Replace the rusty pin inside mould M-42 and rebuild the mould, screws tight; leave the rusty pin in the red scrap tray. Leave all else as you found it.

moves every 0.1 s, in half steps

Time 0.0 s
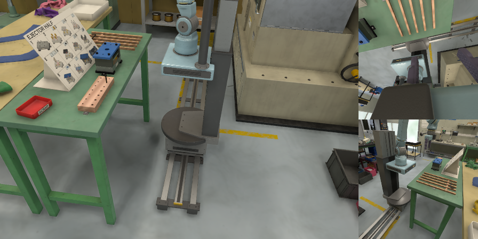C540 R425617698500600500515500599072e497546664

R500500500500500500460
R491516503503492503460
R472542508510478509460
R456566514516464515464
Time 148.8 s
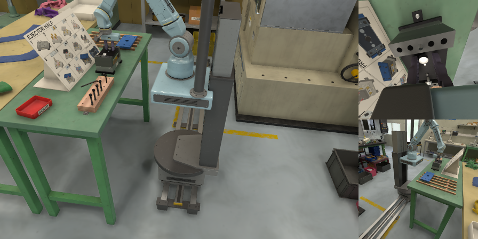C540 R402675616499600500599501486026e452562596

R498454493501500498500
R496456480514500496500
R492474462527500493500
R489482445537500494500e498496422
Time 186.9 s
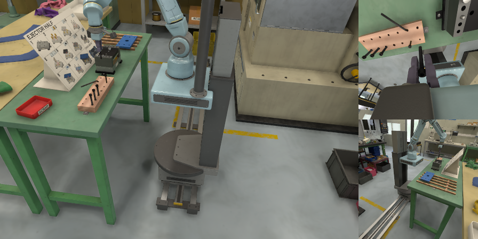C540 R405651563500600500514501599012e468552586

R488500605
R488502605
R488506605
R488512595
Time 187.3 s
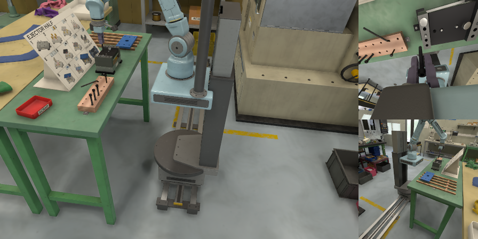C540 R402652586500600499514501599012e469552594

R492530562
R496544528e474516526
R500534508
hold
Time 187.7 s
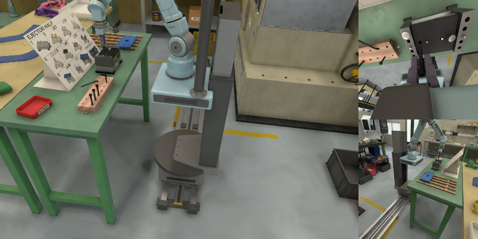C540 R401659595500600500514500599012e464555599

R501500498
hold
hold
R500508500
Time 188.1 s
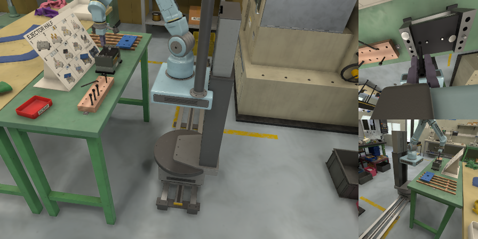C540 R402659595500600500514500599012e464555599

R498518499
R498520499
R500516500
R502510501
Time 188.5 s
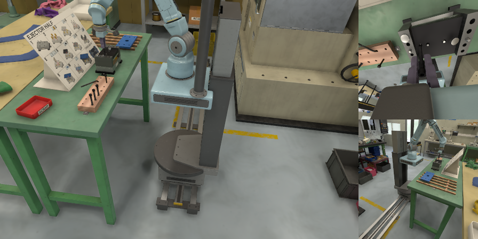C540 R401663595500600500514500599012e462557600

hold
hold
hold
R500502500
R500506500
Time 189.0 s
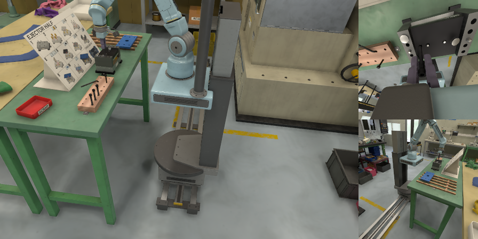C540 R401663595500600500514500599012e462557600

R500510500
R500512500
R500512500
R500510500
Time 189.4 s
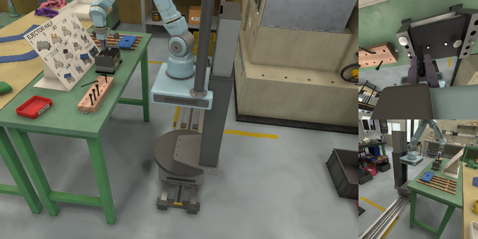C540 R401666595500600500514500599012e460558600

R501510498
R501512498
R498512499
R500508500501500498500
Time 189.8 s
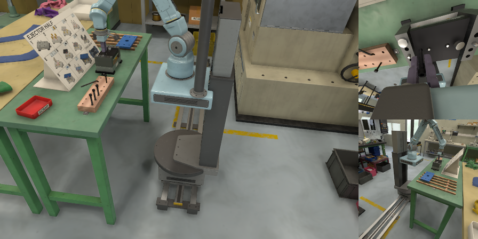C540 R401668595500600500514500599012e459558600

R500500500500500500500
hold
hold
hold
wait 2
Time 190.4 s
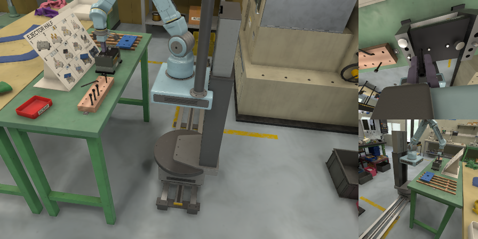C540 R401668595500600500514500599012e459558600

R498500499507500498500
R499500498511500497500
R500500494515500498500
R500500494515500498500
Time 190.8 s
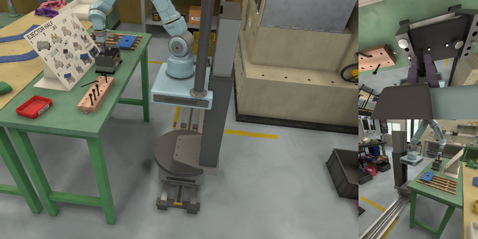C540 R401668594501600507514493599012e458558597

R500500494513500498500
R499502496511500499500
R499500498506500500500
hold
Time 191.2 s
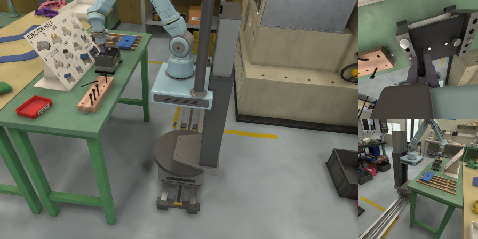C540 R401668593502599516514484598012e456558592

hold
hold
R501502498504500499500
R501504496509500498500
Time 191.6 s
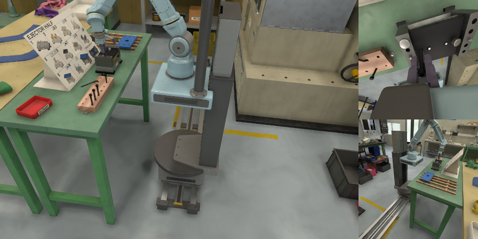C540 R401668593503598518514482597012e456558592

R499502496511500497500
R499502496511500499500
hold
hold
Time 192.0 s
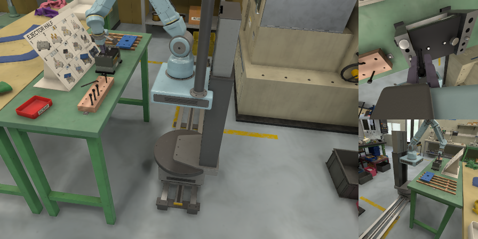C540 R401668593503597523514477596012e455559589

hold
R499500496
R501500498498498499500
R501496498
R501494498498500499500
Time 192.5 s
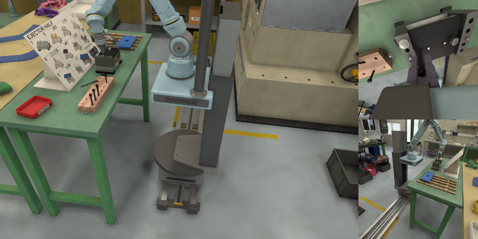C540 R401668593503597522513478597012e456559589

R500492500
R499492502
R500494500498500501500
hold
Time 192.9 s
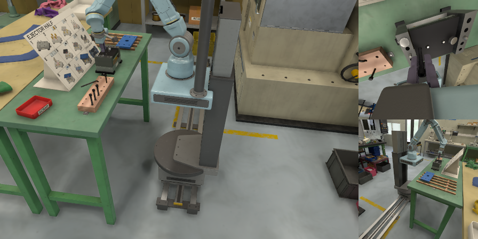C540 R401666593503598521513479597012e457558590

hold
hold
R499502502496500501500
R499502504489500501500
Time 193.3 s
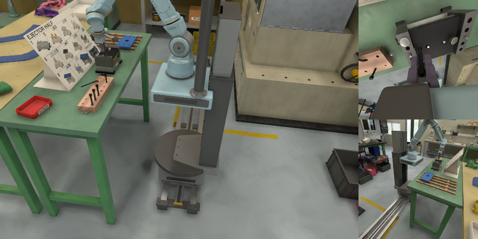C540 R401667593503598519514481597012e457558591

R501506504489500501500
R502508501491500502500
R501506498
R500504500502500501500
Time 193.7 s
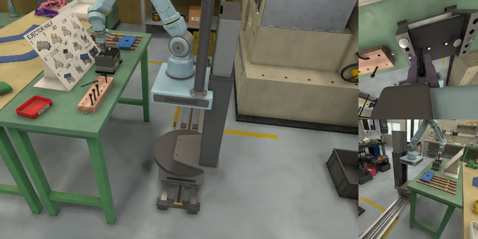C540 R401668594502599513514487598012e457558593

R499502498507500498500
R499502498511500497500
R499502498513500498500
R501500498511500499500
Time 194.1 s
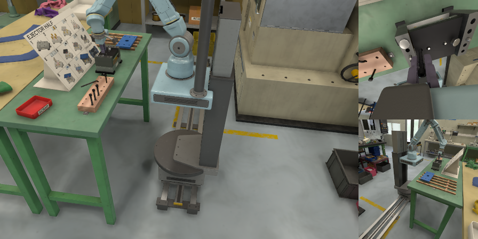C540 R401668593503598520513479597012e456559590

R500500500506500500500
hold
hold
R501498498504500499500
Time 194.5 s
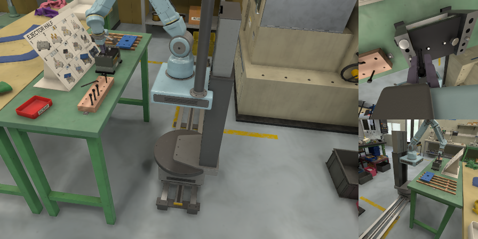C540 R401668593503597522514478597012e455559589

R501496498
hold
hold
R500498500502500499500
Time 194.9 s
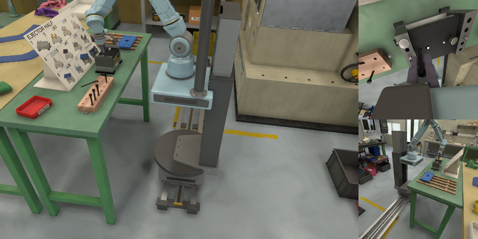C540 R401668593504597524513475596012e455559588

R500498500502500499500
R500496500
R500496500504500501500
hold
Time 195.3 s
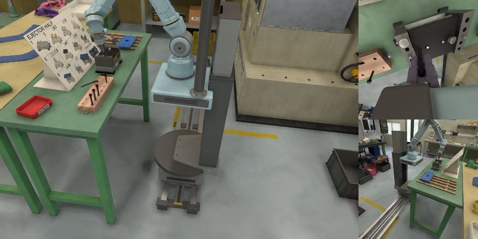C540 R401667593504596526513474595012e455558587

hold
hold
hold
R499500502489500501500
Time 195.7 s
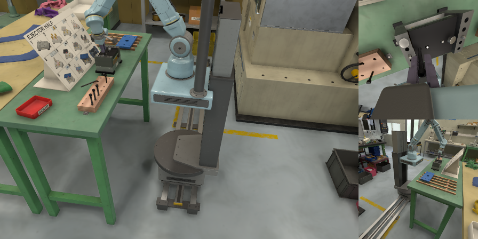C540 R401667593504597526513474596012e456558587

R500500506479500502500
R502500509472500504500
R502502509470500503500
R502502509470500503500
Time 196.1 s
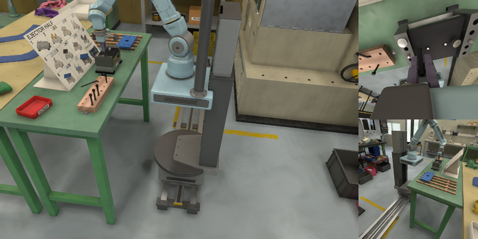C540 R402667595501600505514495599012e458558596

R502502509472500504500
R502502507478500504500
R501502504482500503500
R499500502
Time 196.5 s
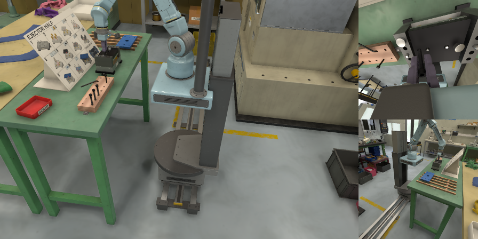C540 R402668596499599489514511598012e460559605

hold
R500500500500500500500
hold
R500500500500500500510
